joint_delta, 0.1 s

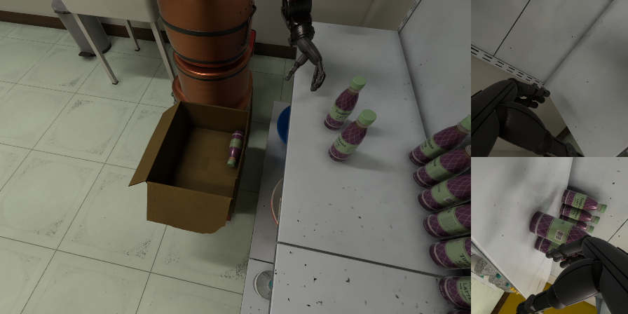R joints 19 53 -5 119 48 -71 -78, 411 -430 728, -27 -76 -60, 95 -32 -1, 72, tips 13 -2 106, 18 80 107, 3 86 106, -10 84 102. L joints -40 34 -4 122 92 -33 -69, 427 -46 890, 0 0 -100, -100 0 0, 81, tips 13 10 103, 18 -89 104, 3 -89 105, -11 -90 102. Torso joints 25. Camera 322 -978 1191, -10 48 -87, 98 20 0

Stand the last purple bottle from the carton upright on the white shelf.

R575447484607354523606495t500497499i500504499m500498500r500500500 L500501500500499500502500
